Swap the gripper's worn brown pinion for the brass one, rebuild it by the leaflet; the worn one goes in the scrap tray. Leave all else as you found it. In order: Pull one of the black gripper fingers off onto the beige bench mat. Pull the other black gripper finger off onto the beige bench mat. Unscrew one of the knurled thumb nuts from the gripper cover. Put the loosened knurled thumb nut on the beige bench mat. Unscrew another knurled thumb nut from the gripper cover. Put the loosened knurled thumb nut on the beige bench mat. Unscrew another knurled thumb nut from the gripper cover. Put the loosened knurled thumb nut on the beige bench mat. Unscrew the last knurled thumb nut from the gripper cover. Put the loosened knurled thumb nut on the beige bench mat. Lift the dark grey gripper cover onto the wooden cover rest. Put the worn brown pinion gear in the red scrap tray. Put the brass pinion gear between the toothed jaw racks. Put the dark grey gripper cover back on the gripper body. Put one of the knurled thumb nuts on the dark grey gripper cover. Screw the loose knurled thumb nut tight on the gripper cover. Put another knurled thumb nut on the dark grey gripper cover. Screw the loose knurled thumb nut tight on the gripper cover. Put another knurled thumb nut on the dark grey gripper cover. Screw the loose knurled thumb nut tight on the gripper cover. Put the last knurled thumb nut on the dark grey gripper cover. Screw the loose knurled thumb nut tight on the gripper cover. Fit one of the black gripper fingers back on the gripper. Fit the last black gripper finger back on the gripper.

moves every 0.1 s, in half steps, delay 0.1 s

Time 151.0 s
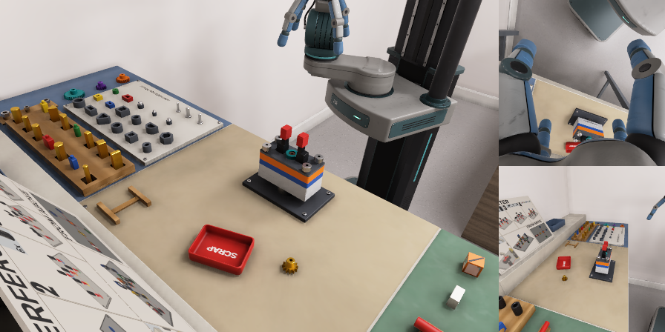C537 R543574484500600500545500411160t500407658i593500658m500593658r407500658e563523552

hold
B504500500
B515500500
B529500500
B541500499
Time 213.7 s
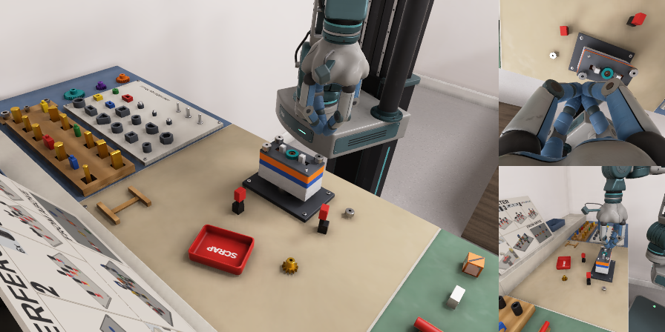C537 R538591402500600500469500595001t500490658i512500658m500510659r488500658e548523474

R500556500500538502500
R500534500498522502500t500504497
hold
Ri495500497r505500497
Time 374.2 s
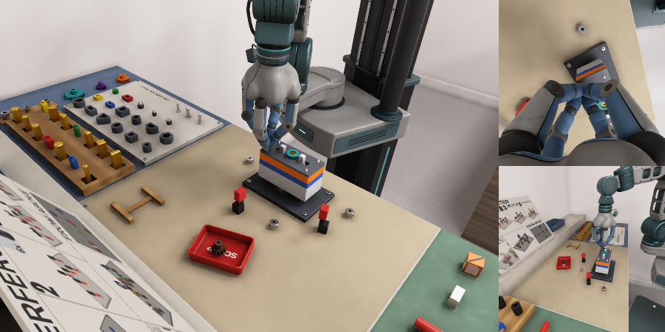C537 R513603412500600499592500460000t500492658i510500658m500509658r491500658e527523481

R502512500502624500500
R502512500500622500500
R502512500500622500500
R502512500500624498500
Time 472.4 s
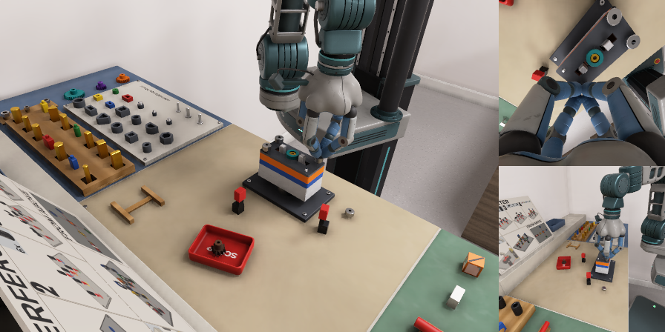C537 R538602403500600500564500577004t500488656i511500657m500512657r489500657e527525473

R500514500498544500500
R500506500498592500500
R500506500500614500500t500513493i480500488m500480488r519500488
R500506500502618500500t500524485i466500474m500465473r534500474
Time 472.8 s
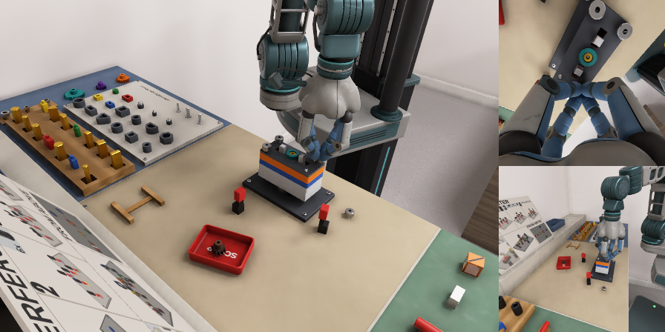C537 R538604403500600499588500547004t500488656i511500657m500511657r489500657e527525473

R500506500500620500500t500529480i459500464m500458464r541500465
R500506500500620500500i460500465
R500506500500620500500
R500506500502618500500
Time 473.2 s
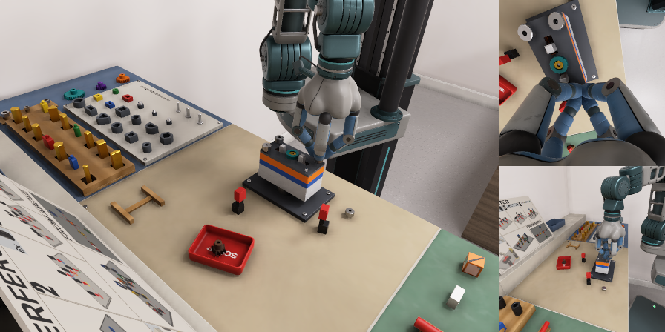C537 R538604403500600499593500464000t500491656i509500656m500509656r491500656e528524473

R500506500500618500500
R500506500500620500500i459500465m500459465r541500465
R500506500500620500500
R500506500500618500500
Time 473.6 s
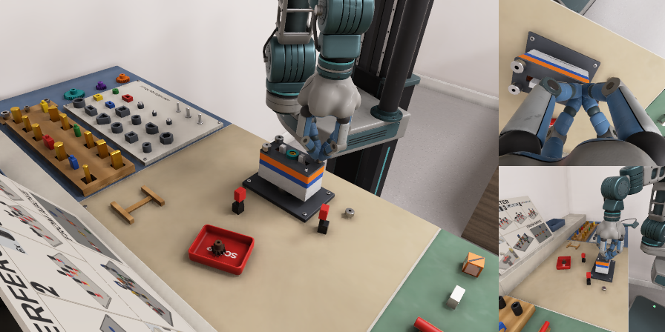C537 R538604403500600499534500406000t500491656i509500656m500509656r491500656e530524473

R500506500500618500500t500528480
R500506500502620498500e504500498
R500506500500620498500
R500506500500618500500
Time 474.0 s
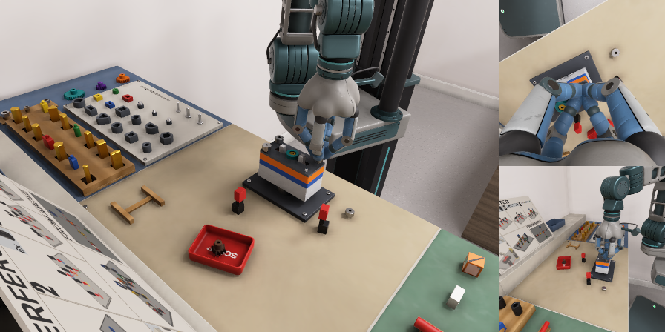C537 R538604403500600500451500413000t500491656i509500656m500509656r491500656e532524473

R500506500500620500500
R500506500502620500500
R500506500500618500500
R500506500500618500500
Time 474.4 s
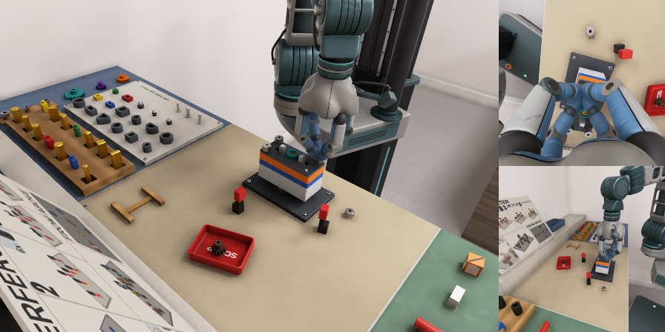C537 R538604403500600500405500470000t500491656i509500656m500509656r491500656e534523473

R500506500500620498500
R500506500500620498500
R500506500500620500500
R500506500500618500500e514500499
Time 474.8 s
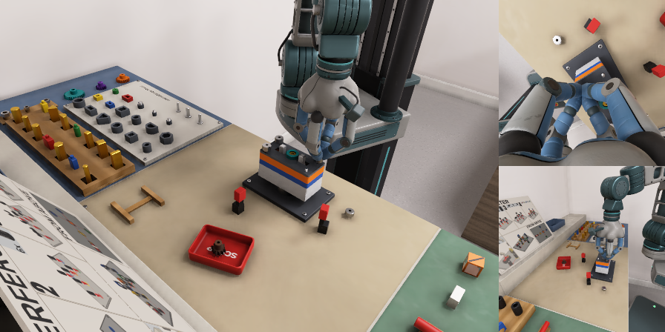C537 R538604403500600500421500561000t500491656i509500656m500509656r491500656e538523473

R500506500500618500500
R500506500500612500500
R500506500500574500500
hold
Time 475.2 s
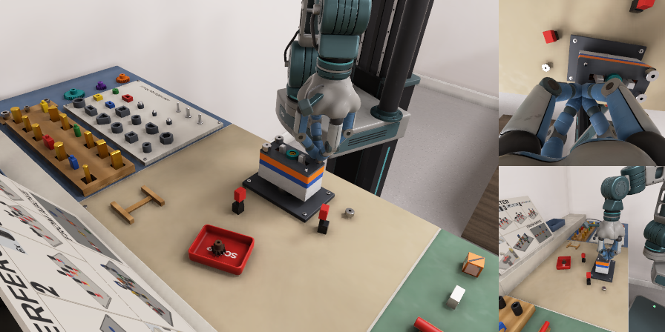C537 R538604403500600500488500599000t500491656i509500656m500509656r491500656e542523473

hold
hold
R500488500500498500500t500525483i463500469m500463469r537500469
R500466500500488500500t500511493i481500486m500481486r519500486
R500434500500466500500t500493500i504500498m500504498r496500498
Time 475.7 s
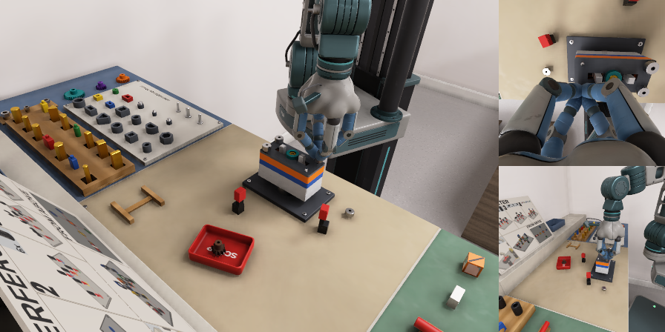C537 R538604403500600500492500600000t500491656i509500656m500509656r491500656e542523473

R500416500500442500500t500487502i513500501m500513501r487500501
R500402498500424500500i512500502r488500502
R500390500500414500500
R500388502500412500500
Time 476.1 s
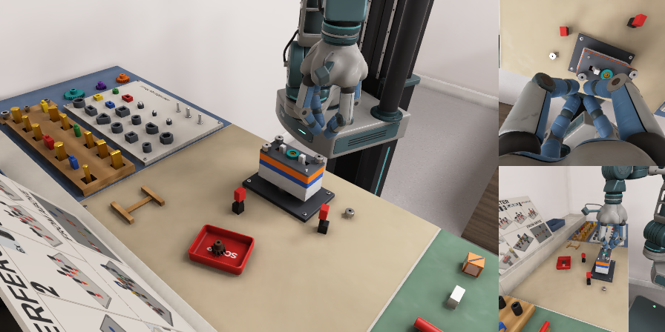C537 R538587402500600500456500590020t500480657i518500657m500519657r481500656e541523475

R500394500502414500500
R502408500502426500500
R500426500502440500500
R504452498502458500500
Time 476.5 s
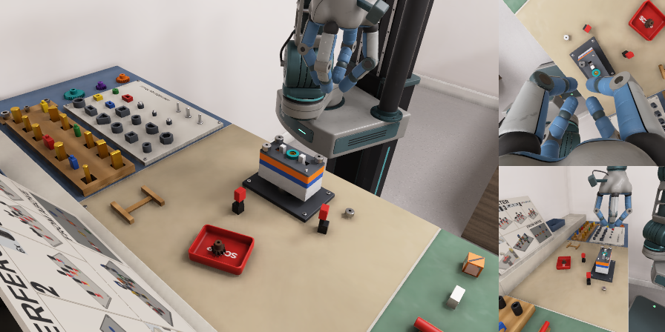C537 R538564403500600499412500548025t500478658i522500658m500522658r478500657e539523471

R506480494500470500500
R511512489500468500500
R513538489500460500500
R519564485500446500500
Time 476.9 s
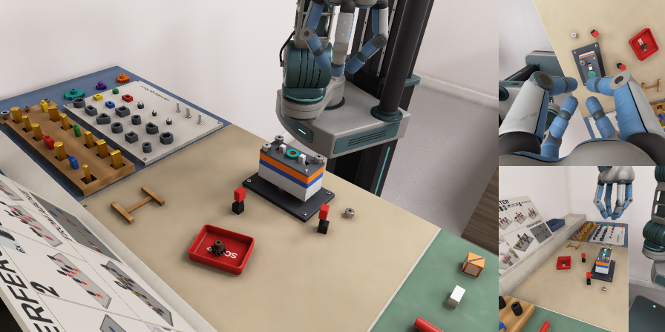C537 R540559401500600500402500522025t500478658i522500658m500522658r478500657e539524467

R525582480500432500500
R529596478500420500500
R530604476500414500500
R530606474500410498500
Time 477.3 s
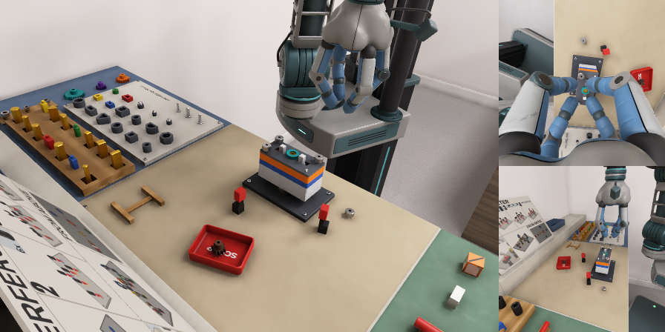C537 R545576397500600500403500475025t500478658i522500658m500522658r478500657e538524468

R532606474498410500500
R532608474498410500500
R528606476498410498500
R523600480498416498500
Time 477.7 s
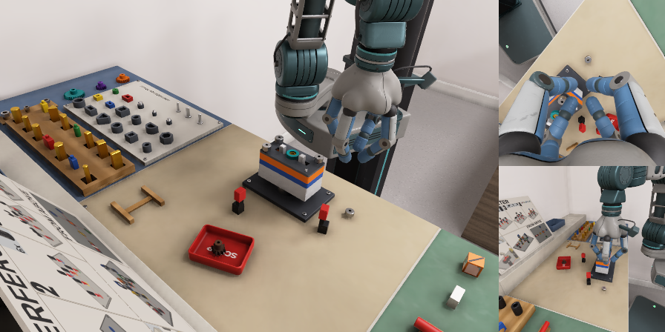C537 R550596393500600501433500426025t500478658i522500658m500522658r478500657e538525462

R515590489498428498500
R508570495498448500500
R502550498498466500500
R500526500500482500500
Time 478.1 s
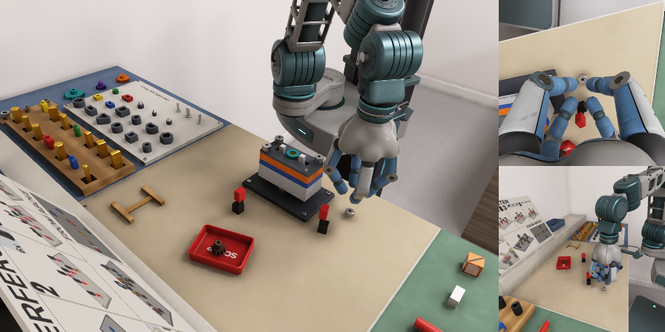C537 R555617389500600500487500401025t500478658i522500658m500522658r478500657e539528455

R500510500
hold
hold
R500510500498502500500
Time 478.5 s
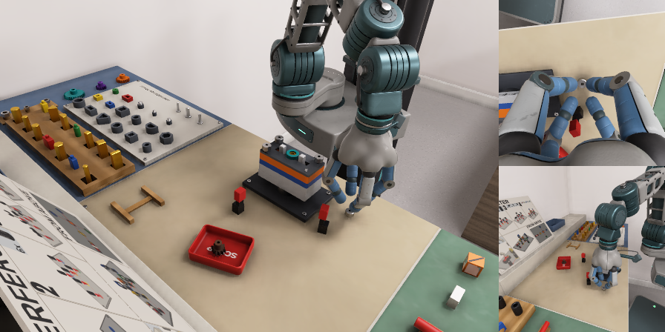C537 R555621389500600500495500400025t500478658i522500658m500522658r478500657e539529454

R502522500
R502530500
R502532500
R500528500
